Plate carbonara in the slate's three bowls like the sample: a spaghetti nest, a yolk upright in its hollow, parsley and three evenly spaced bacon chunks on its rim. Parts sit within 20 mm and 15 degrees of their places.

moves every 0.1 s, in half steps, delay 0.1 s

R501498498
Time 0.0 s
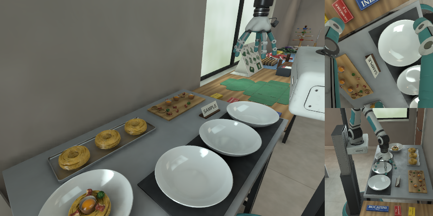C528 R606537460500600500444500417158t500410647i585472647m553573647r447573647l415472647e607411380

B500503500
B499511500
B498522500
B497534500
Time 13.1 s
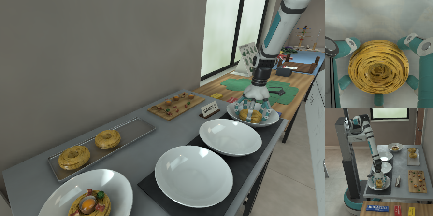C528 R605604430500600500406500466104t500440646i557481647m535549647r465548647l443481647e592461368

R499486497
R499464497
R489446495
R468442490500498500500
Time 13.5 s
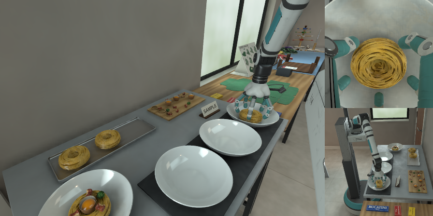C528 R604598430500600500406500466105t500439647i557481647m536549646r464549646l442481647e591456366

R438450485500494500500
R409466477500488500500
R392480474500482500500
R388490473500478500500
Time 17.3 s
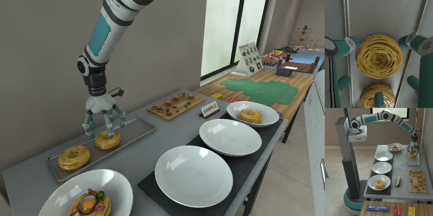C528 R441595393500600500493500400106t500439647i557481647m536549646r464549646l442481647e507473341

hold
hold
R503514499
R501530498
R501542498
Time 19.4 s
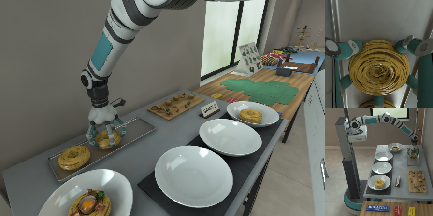C528 R442606393500600500493500400093t500446646i551484646m532544646r467545646l448483647e506482342

R504450501l508502499
R518432498499502502500m495494499
R540428498499506502500
R573438496500512500500
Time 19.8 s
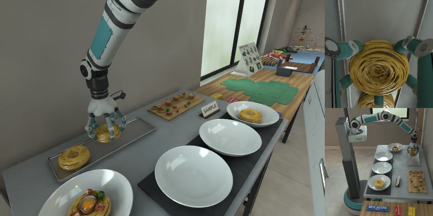C528 R445594393500600500491500400093t500446646i551484647m532544646r467545646l448483647e509469341

R601456493500518500500
R618474493500524500500
R623488493498526499500
R623496493498526499500
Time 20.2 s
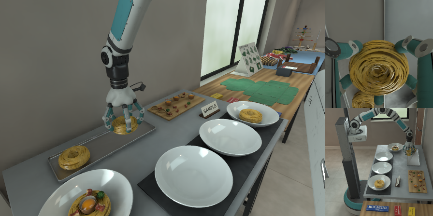C528 R468588392499600500475500403093t500446646i551484647m532544646r467545646l449483646e519451342

R623498493498526499500
R623498493501526498500
R623498493501526498500
R621496492500526500500
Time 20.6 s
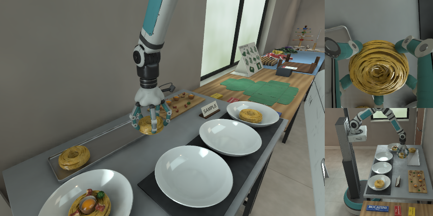C528 R494588390500600501457500410093t500446646i550484647m532544646r467545646l449483646e530441344

R621496492498526499500
R621498492498526499500
R623500493501526498500
R624498492501526498500
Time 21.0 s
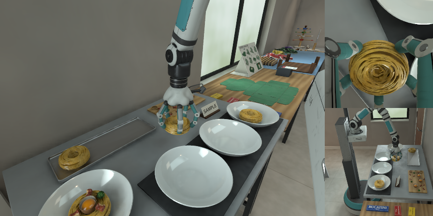C528 R520588389499600500440500420093t500446646i550484647m532544646r467545646l449483646e543435346

R622498490498526499500
R621498492498526499500
R620500494501526498500
R615502490501522498500
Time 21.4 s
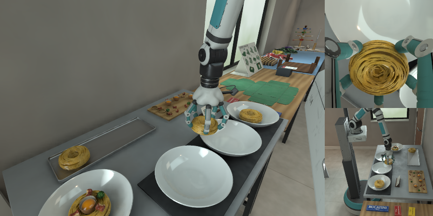C528 R545588388499600500426500433093t500446646i550484647m532544646r467545646l449483646e557432348

R605506491500516500500
R578512495
R551514496i493502499m496494499l507501499
R524510497499500497500
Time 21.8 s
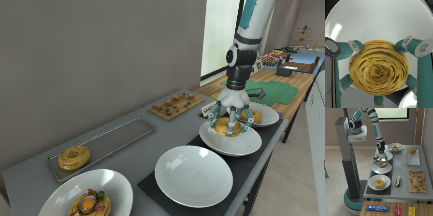C528 R562590386499600500421499438093t500446646i550484647m532544646r467545646l449483646e566432350

hold
hold
hold
hold
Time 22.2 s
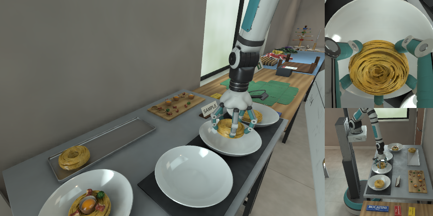C528 R563591386500600500421500438092t500446646i550483647m532544646r468544646l449483646e567433351

hold
hold
R499498497
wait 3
R501526498
R501552498
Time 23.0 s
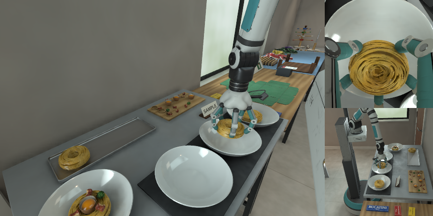C528 R563591386500600500421500438092t500446646i550483647m532544646r468544646l449483646e567434353

R501554498
R500540500
R502528497
R502518497
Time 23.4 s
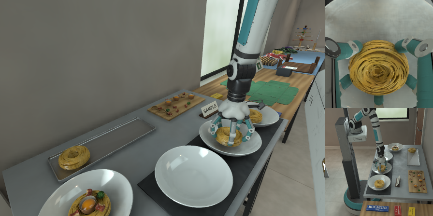C528 R563602386500600499421500438092t500446646i550483647m532544646r468544646l449483646e566442359

R501508498
hold
hold
hold
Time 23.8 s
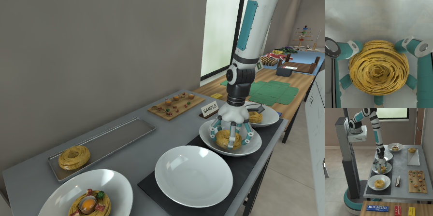C528 R563604386500600500421500438093t500446646i551483647m532544646r467545646l448482647e566443360

Rt500503500i496501500m498497500r502498500l504500500
Rt500500501i500500501m500500501r500500501l500500501
Rt500499500i501500500m500501500r500501500l499500500
Rm500501500r500501500
Rt500499499i501500499m501501499r499501499l499500499
Rt500498500l499499500
Rt500495500i505498500m503503500r497504500l495498500
Rt500495500i506498500m503504500
Rt500496500l496499500
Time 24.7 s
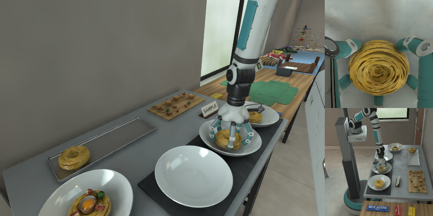C528 R563604386500600500421500438102t500441646i555482647m535547646r465548646l444481647e566443360

Rm501502500l498500500
R501486498
R501464498
R488446497
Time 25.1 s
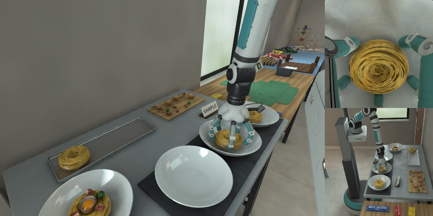C528 R563601386500600500421500438106t500439646i558481646m536549646r464549647l442481647e567440358

R467440492500498500500
R436450488500494500500
R408466486500486500500
R389480483500480500500
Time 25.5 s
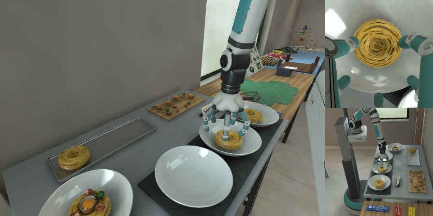C528 R551591384500600500424500435106t500439646i558481646m536549646r464549647l442481647e559433350

R383490484500478500500
R383496484499476502500
R383500484499476502500
R383500484501476503500
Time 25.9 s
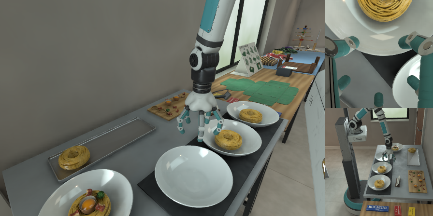C528 R526590381501600500437500423106t500439646i558481646m536549646r464550647l442481647e544434345

R384498482501474503500
R386498484499474502500
R386498484500476500500
R385498485500476500500
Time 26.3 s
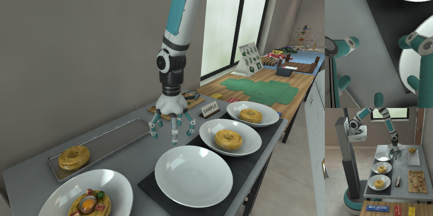C528 R501590378501600500452501412106t500439646i558481646m536549646r464550647l442481647e531437340

R385498485501476503500
R385498485501476503500
R385498485499474502500
R386498484499474502500
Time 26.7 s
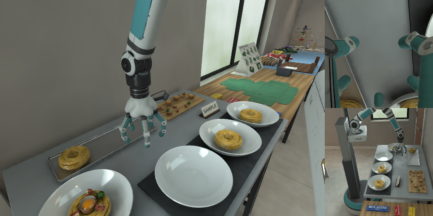C528 R479590375501600500466501406106t500439646i558481646m536549646r464550647l442481647e522442337

R385498485499476502500
R385498485502476501500
R385498485502476501500
R386500484499476502500
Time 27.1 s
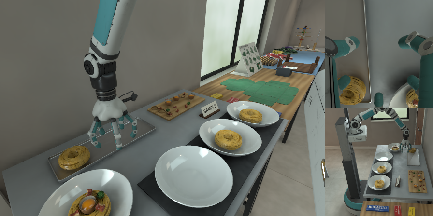C528 R450590372501600501487501401106t500439646i558481646m536549646r464550647l442481647e509454331

R386500486499476502500
R391504487501480503500
R396508486501484503500
R417514488
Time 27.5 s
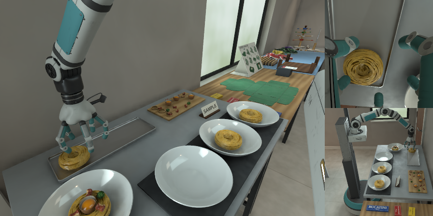C528 R426591368501600500502500400106t500439646i558481646m536549646r464550647l442481647e500470328

R446520495499496502500
R472518498
hold
hold
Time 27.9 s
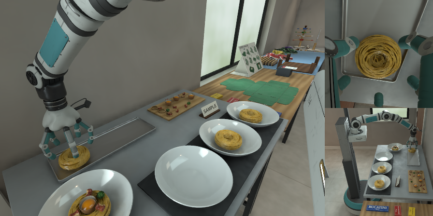C528 R418595367501600500504500400106t500439646i558481646m536549646r464550647l442481647e497480327

hold
hold
hold
R505498503
hold
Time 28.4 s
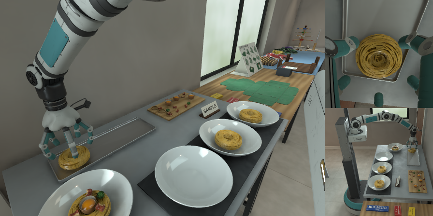C528 R418595367500600500504500400106t500439646i558481646m536549646r464550647l442481647e497480327

hold
hold
R503512499
R503530499
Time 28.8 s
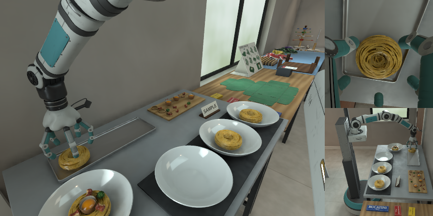C528 R418596368500600500504500400106t500439646i558481646m536549646r464550647l442481647e497481327

R503542499
R502540501
R503532499
R503522499502500501500
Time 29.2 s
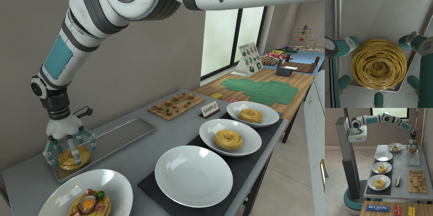C528 R418604368500600500504500400106t500439646i558481646m536549646r464550647l442481647e496488328

R503510499
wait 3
Rt500502500i498501500m499498500r501499500l502501500
Rt500505500i495502500m497496500r503496500l505502500
Rt500505500
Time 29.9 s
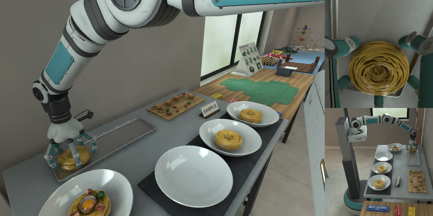C528 R418606368500600500504500400105t500440646i557481646m535548646r464549647l443481647e496489328

Rt500505500i495502500m497496500r503496500l505502500
Rt500505500i495501500m497496500r503496500l505502500
Rt500505500i495501500m499500500r503496500
Rt500501500i499500500m499499500r501499500l501500500
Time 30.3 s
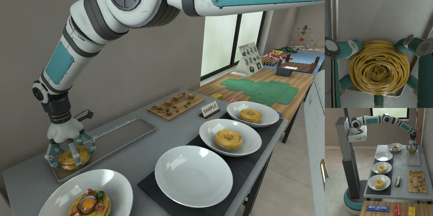C528 R418606368500600500504500400096t500446647i552483646m533546646r467546647l447483647e496489328

Rt500504499i494502499m496494499r504495499l506502499
R504494501t500505499i492503499m494492499r505492499l509503499
R504474501
R504450501r505493499
R517434497
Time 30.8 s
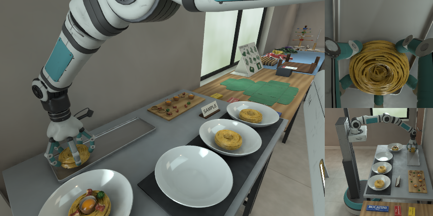C528 R418601368500600500504500400094t500446646i551484646m532544646r467545646l448483647e496484327

R534430492500502500500l507503499
R559440487500506500500
R583456481498508499500
R602474477498508499500
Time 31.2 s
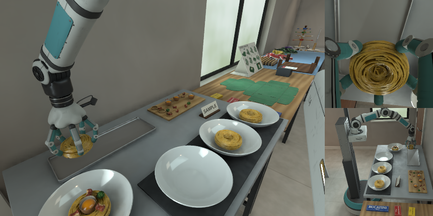C528 R430589365500600500500500400093t500446646i551484646m532544646r467545646l448483647e501463327

R610484475500510500500
R617494473500510500500
R621496470498512499500
R621498470499512497500
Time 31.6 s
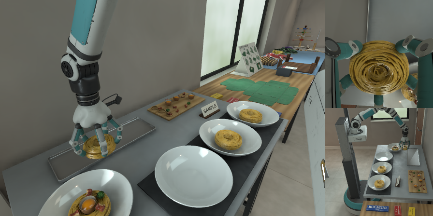C528 R450588360499600501494501400093t500446646i551484646m532544646r467545646l448483647e508450326

R620498472499512497500
R620500472498510499500
R621498470498510499500
R621498470500512500500
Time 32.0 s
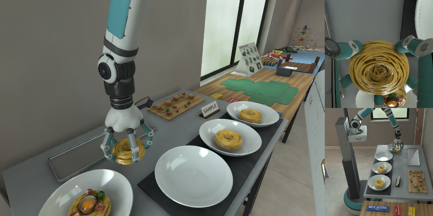C528 R479588353499600500484500401093t500446646i551484646m532544646r467545646l448483647e519435325

R620498472500512500500
R620498472499512497500
R620500472499510497500
R614504473500508500500
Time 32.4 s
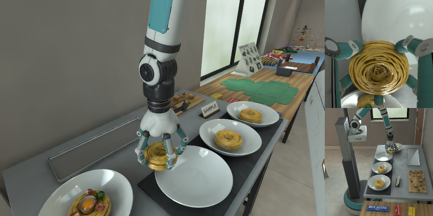C528 R504588347500600500476500403093t500446646i551484646m532544646r467545646l448483647e529428326

R603506475500508500500
R577510482
R551514489
R526510493
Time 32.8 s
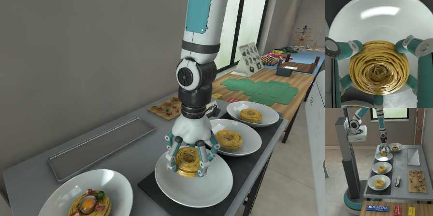C528 R520590343500600500472500404093t500446646i551484646m532544646r467545646l448483647e533427330

hold
hold
hold
hold
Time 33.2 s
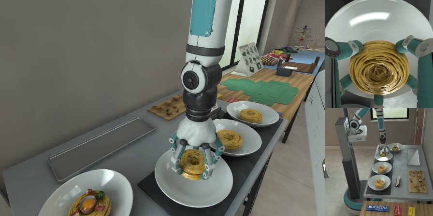C528 R521591343500600500473500404093t500446646i551484646m532544646r467545646l448483647e533428330

R502526501
R503554502
R503558502
R502542501
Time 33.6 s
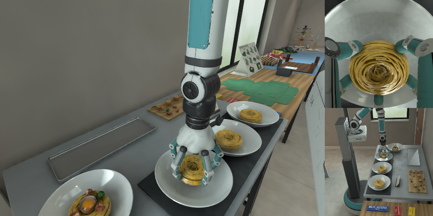C528 R521599343500600500473500404093t500446646i551484646m532544646r467545646l448483647e528435336

R503528499
R504518498
hold
R501500498
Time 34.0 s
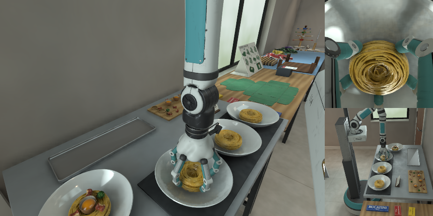C528 R522604343500600500473500404093t500446646i551484646m532544646r467545646l448483647e526440338

hold
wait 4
R501500498
hold
hold
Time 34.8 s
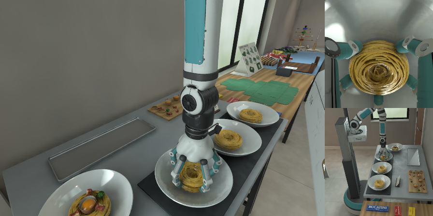C528 R521604343500600500472500404093t500446646i551484646m532544646r467545646l448483647e526440338

Ri493501499m496493499r505495499l506504499
hold
Rt500502500i496501500m498497500r503497500l503502500
Rt500499500i500501500m499500500r499500500l500499500
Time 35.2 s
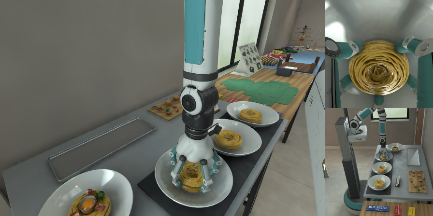C528 R521604343500600500472500404093t500446646i551483646m533544646r468545646l448483647e526440338

Ri501500500m500501500
Rt500499500m500501500r499500500l499499500
Rt500499500i501500500r499501500l499500500
Rt500499500i501500500m501501500l499500500
Rt500495500i505499500m503505500r497504500l495499500
Rt500495500i506498500m504506500r497504500
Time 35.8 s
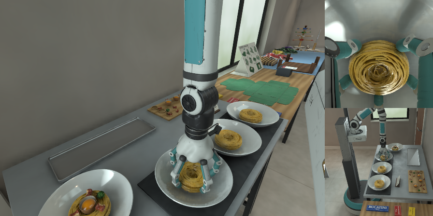C528 R521604343500600500473500404099t500443646i554483646m534546646r466547646l446482647e526440338

Rm502504500r498503500
Ri502499500m501501500r500501500
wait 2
R503494499
R503484499e500486500
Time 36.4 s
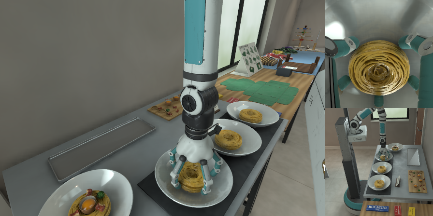C528 R521604343500600500473500404106t500439646i558481646m536550646r464550646l442481647e526440338

R502468501e499470502
R502454501e500456500
R503446499e503448495
R503446499e503448495
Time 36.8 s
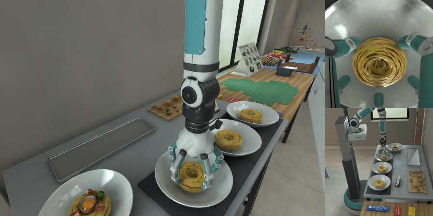C528 R521598343500600500473500404106t500439646i558481646m536550646r464550646l442481647e526434338

R501452498e501454498
R500458500e499460502
R502458501e499460502
R503456499e500458500
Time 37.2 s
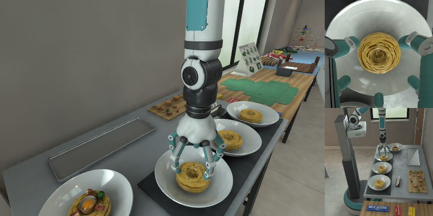C528 R521587343500600500473500404106t500439646i558481646m536550646r464550646l442481647e527421337

R503458499e499460502
R503470499e493470507
R503486499e493486507
hold
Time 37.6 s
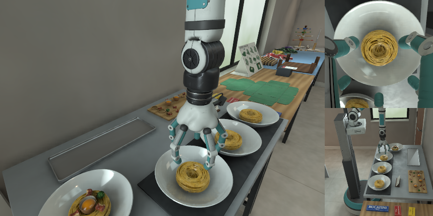C528 R521579343500600500473500404106t500439646i558481646m536550646r464550646l442481647e526415338

hold
R503496499
hold
B500499500
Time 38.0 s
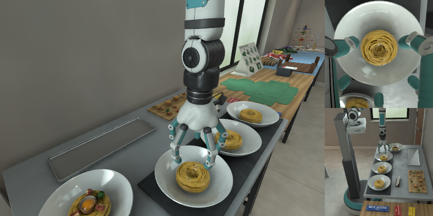C528 R521579343500600500473500404106t500439646i558481646m536550646r464550646l442481647e526415338

B501494500
B501484500
B502471500
B503458500
